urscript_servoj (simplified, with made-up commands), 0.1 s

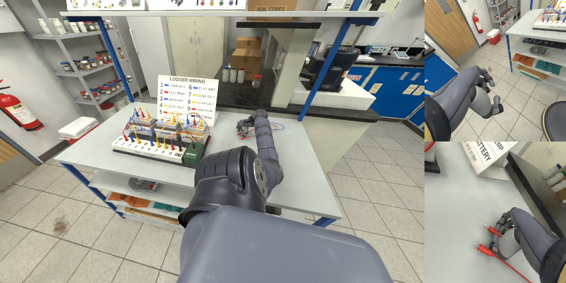R joints -31 36 88 71 51 -70 -29, 59 -809 -5, 1 0 -100, 62 -79 1, 0, tips 17 35 106, 19 56 107, 7 44 67, -10 40 59, -21 40 54. L joints 96 76 -85 102 114 -63 0, 499 298 244, -17 -30 -94, -86 51 -1, 14, tips 17 -27 107, 17 -68 108, 6 -43 74, -10 -41 66, -21 -39 60. Torso joints 715. Base. Head -76 42. Camera 70 -81 573, 18 -72 -67, -97 -24 0
right: servoj([-0.5456, 0.6215, 1.5381, 1.2377, 0.8910, -1.2238, -0.5038])
right: rq_move(254)
right: set_thumb([0.017, 0.035, 0.106])
right: set_index([0.019, 0.056, 0.107])
right: set_middle([0.007, 0.044, 0.067])
right: set_ring([-0.010, 0.040, 0.059])
right: set_little([-0.021, 0.040, 0.054])
left: servoj([1.6755, 1.3287, -1.4898, 1.7880, 1.9947, -1.1046, -0.0047])
left: rq_move(218)
left: set_thumb([0.017, -0.027, 0.107])
left: set_index([0.017, -0.068, 0.108])
left: set_middle([0.006, -0.043, 0.074])
left: set_ring([-0.010, -0.041, 0.066])
left: set_little([-0.021, -0.039, 0.060])
set_torso([0.715])
set_base([0.000, 0.000, 0.0000])
set_head([-1.3306, 0.7342])

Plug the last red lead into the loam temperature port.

right: servoj([-0.5493, 0.6239, 1.5407, 1.2434, 0.8910, -1.2311, -0.4983])
right: rq_move(255)
right: set_thumb([0.020, 0.051, 0.097])
right: set_index([0.022, 0.042, 0.099])
right: set_middle([0.007, 0.044, 0.064])
right: set_ring([-0.010, 0.041, 0.057])
right: set_little([-0.021, 0.041, 0.052])
left: set_thumb([0.018, -0.027, 0.107])
set_head([-1.3282, 0.7342])
